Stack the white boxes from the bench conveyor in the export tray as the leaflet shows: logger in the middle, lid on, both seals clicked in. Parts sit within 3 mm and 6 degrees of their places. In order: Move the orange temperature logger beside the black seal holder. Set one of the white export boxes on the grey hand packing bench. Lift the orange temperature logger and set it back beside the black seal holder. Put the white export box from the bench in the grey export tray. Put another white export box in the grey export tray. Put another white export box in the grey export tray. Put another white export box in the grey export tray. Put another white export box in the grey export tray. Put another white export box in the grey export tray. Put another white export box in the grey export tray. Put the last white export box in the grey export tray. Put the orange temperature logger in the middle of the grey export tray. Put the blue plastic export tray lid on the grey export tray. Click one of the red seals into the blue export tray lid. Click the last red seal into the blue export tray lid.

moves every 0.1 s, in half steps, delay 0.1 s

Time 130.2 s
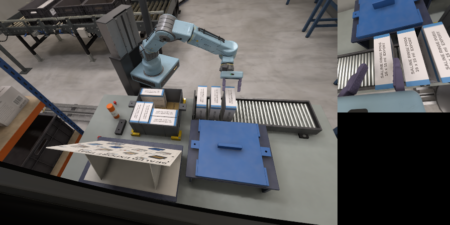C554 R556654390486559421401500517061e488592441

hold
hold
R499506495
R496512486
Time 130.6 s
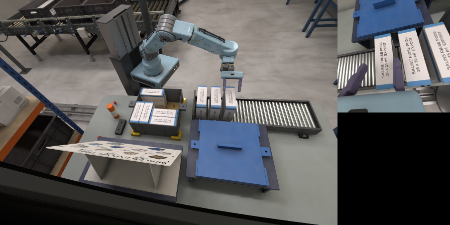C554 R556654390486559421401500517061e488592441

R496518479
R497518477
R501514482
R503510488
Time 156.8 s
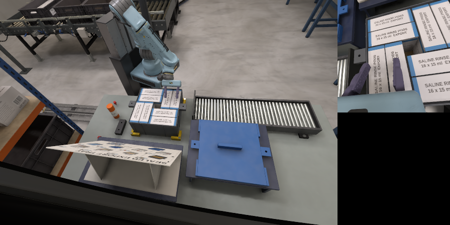C554 R478664395486561422402500518055e439571455

R510502494
hold
hold
hold
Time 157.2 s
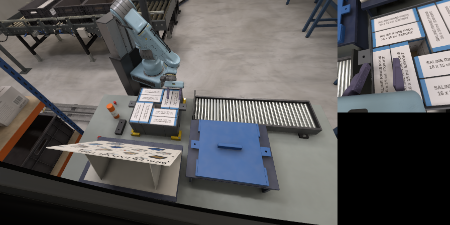C554 R482665393485561422402500519055e439572452

B501501498
B502501491
B504502482
B506503472
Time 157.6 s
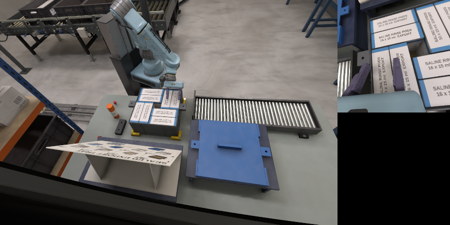C554 R480665392484561422402500520055e439572452

B509503463
B511504455
B512506447
B514508439
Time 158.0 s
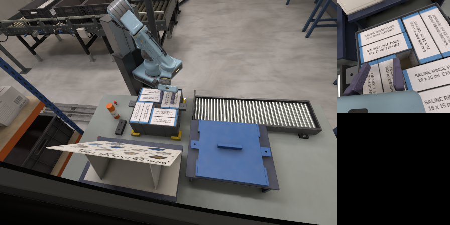C554 R470665387475561425405500532055e436572451

B515509433
R502500501 B516510430
B516512425
B516514423
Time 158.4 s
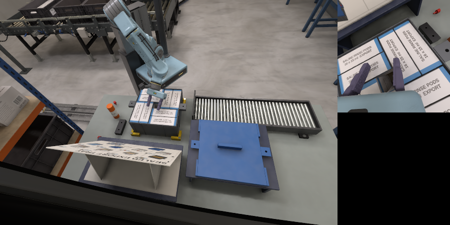C554 R451665382460561432414500551055e432572452

B516514421
B516516418
B514517420
B512517423
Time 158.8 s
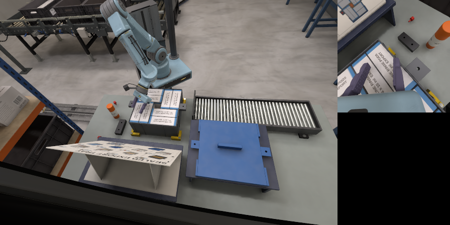C554 R429665383445561444429500570055e427572455

B511516425
B510516429
B507516435
B506515439
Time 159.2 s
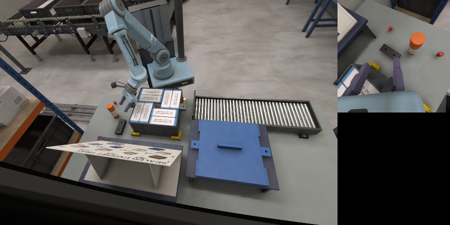C554 R410665390434561457446500584055e424572461

B505512448
B503510456
B502508463
B502507471
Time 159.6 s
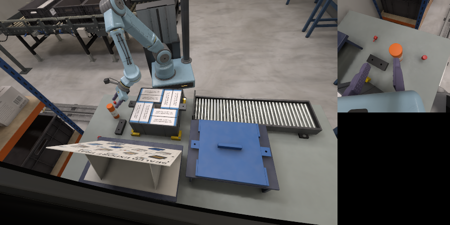C554 R398665399428561468460500591055e423572467

B501505482
B500502491
hold
hold
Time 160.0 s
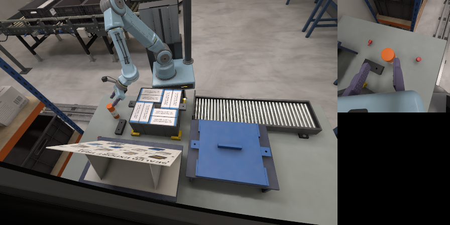C554 R394665402426561471464500593055e423572470

hold
hold
R484516495
R470528492501502498500
R469530489
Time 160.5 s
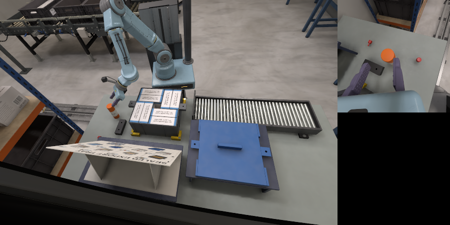C554 R393666402426561471464500593055e421573469

R478522490
R484516491
R490510494
hold
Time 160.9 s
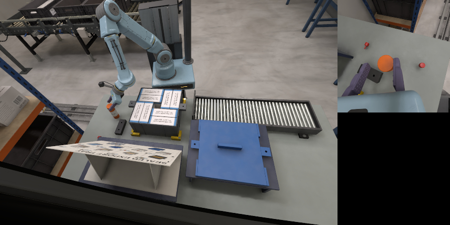C554 R388671400426562473465500594055e415578466

R498502499
hold
hold
hold
R500500500500500500460
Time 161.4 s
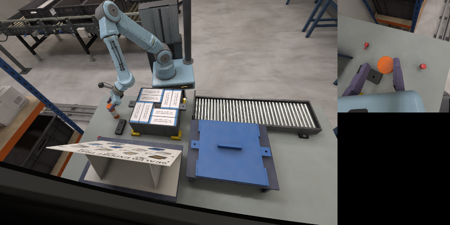C554 R387672399426562472465500594055e415578466

R500500500500500500460
R500500500500500500460
R500500500500500500460
hold
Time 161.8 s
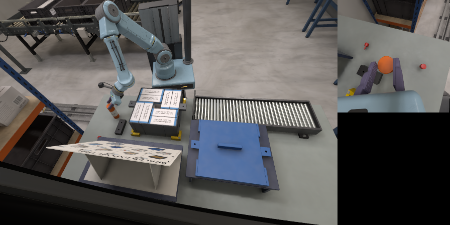C554 R387672399426562472465500594037e415578466

hold
R500498500
R500484500
R503466499
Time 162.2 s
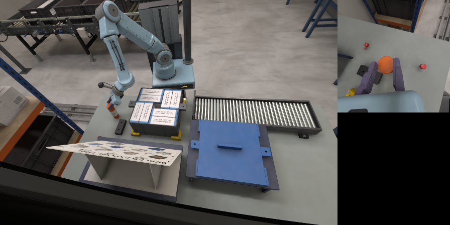C554 R387672399426562472465500594036e415578466

R510446499e535470527
R518434497e547464530
R537424496e569456528
R555418493e584454526
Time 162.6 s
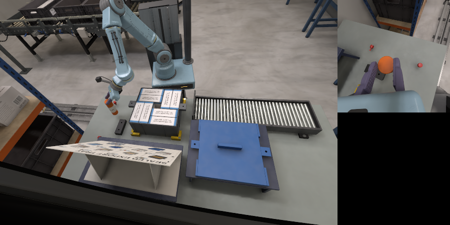C554 R390659399427562472465500594036e422572471

R564418493e590458524
R564422493502502501500e590464524
R570430492e586472520
R579442491e580478514
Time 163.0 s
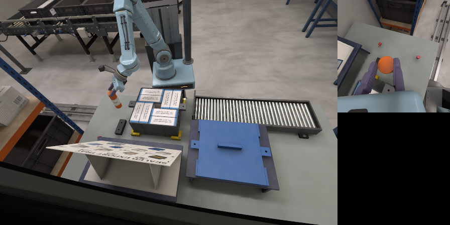C554 R404642398426562473465499594036e441563477

R588466488e558486504
R597486489e533494491
R604496488502500501500
R601500489
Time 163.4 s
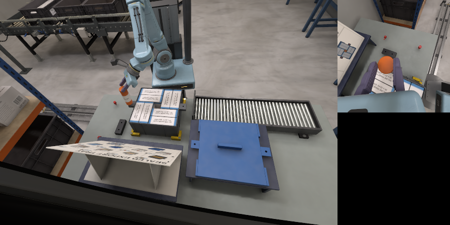C554 R425635396426562473465499594036e454559478

R598504487
R595506488
R582506490e491512456
R570504492e493512457
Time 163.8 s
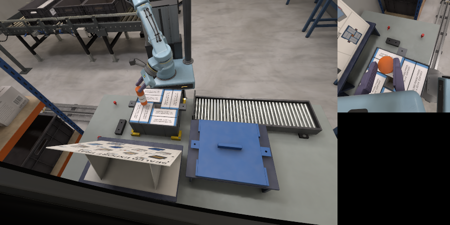C554 R446636393426562473465499594036e455560471

R551504495501500503500e499510465
R540504495
R528502495500500500500
R521500496
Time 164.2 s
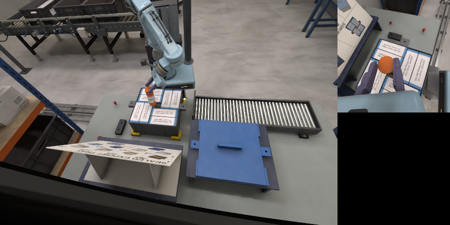C554 R457637392426561474465498594036e455563463

R514502499
R510502499
hold
hold
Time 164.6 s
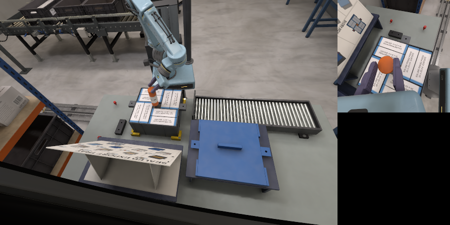C554 R460637392426562474465498594036e456563461

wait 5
R503504502498500499500
R507512504497500498500
R505532503
R502554501
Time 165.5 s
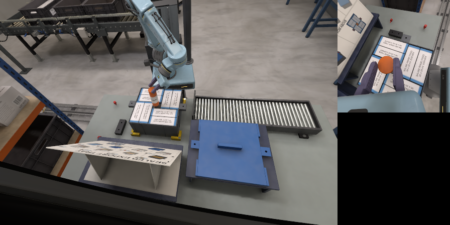C554 R461639392426562473465500594036e456563460

R500574500e474532434
R500582500e472540424
R500584500e479542425
R502578501e486542432
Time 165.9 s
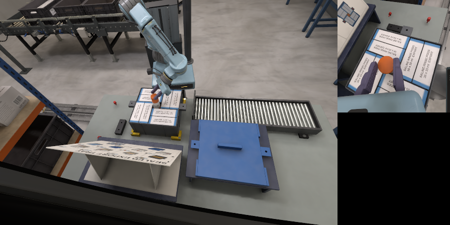C554 R461651392426562473465500594036e451570447

R500558500e491534448
R500540500
R500526500
R500514500
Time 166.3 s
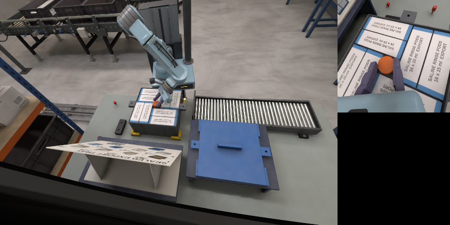C554 R461667392426562473465500594036e449577435

hold
hold
R502500501
hold
R500500500500500500512
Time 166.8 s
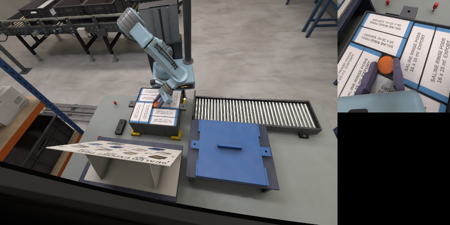C554 R461669392426562473465500594036e449578433

hold
hold
hold
R500498500
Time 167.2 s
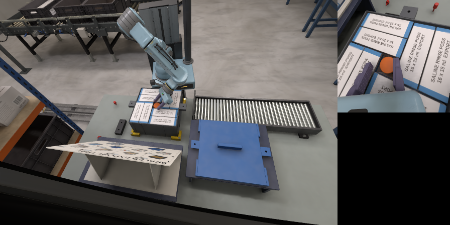C554 R461669392426562473465500594048e449578433

R502486497500498500500
R506474494500494500500
R516476484500484500500
R526488471500474500500
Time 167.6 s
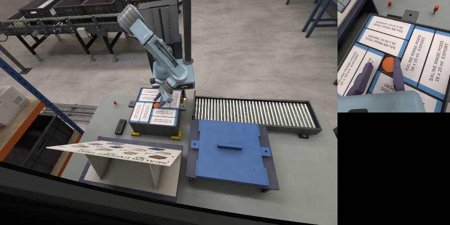C554 R462665391427562470462500592048e450577436

R534494462499468502500
R538494458499464502500e504504493
R540496454499462502500e498506492
R539498456497462501500e498506492
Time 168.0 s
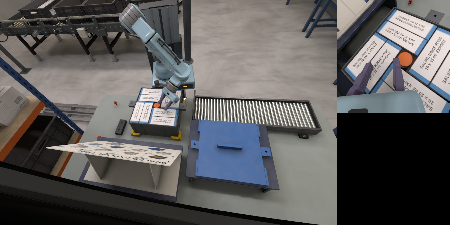C554 R470664383436561453440500580048e451576436

R541498457497460501500e499504495
R541498457499460502500e496504495
R541498457499460502500e492508493
R543496458497462501500e488508493
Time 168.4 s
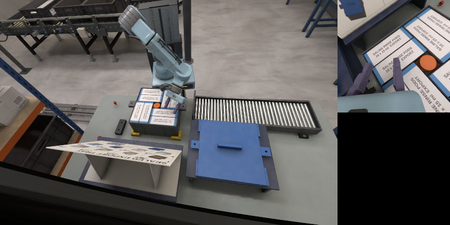C554 R479663373452559435419499559048e451577435

R542496460497462498500
R543496458498460499500
R543498458497462501500
R545498459497462501500
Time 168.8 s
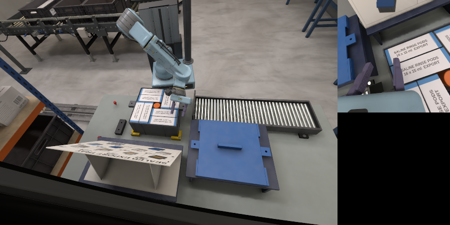C554 R488662364472558423406500534048e448579433

R545496459498460499500e474520485
R542496460498460499500e468524484
R541498461498462499500
R544498461498462499500
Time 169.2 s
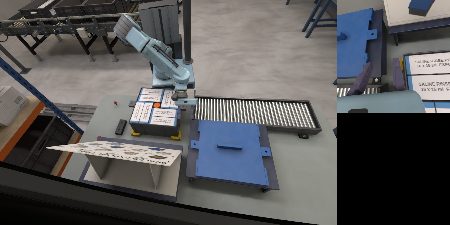C554 R497662356493557418400499509048e444583430

R544496461498460499500
R545496462498460499500
R544496463499460497500
R543496462499462497500
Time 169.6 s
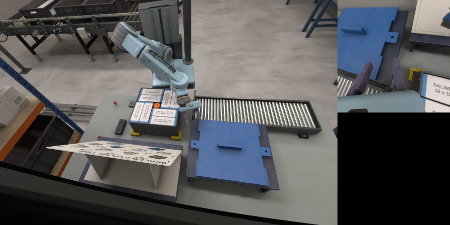C554 R506661348516556419402499480048e439588426

R540496463499462497500e485534475
R543498465498462499500
R543498462498460499500
R543498465499460497500
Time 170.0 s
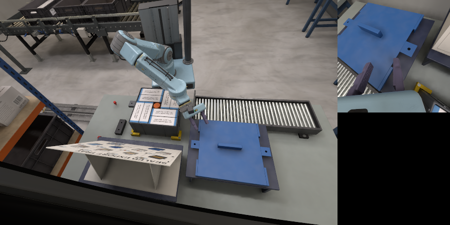C554 R517660339542555428414499449048e437595421

R542498464501460498500
R542498464501462498500
R543494465499462497500e582488485
R541496466500462500500e573506478
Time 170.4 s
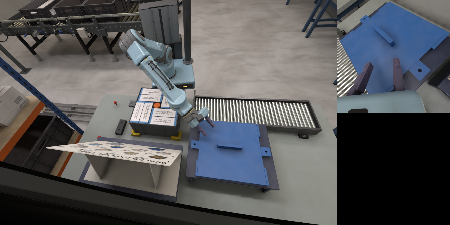C554 R526659331562554443433500426048e448593417

R540498467502462501500e562524469
R542498467502462501500
R541498466502462501500
R536498470501464503500
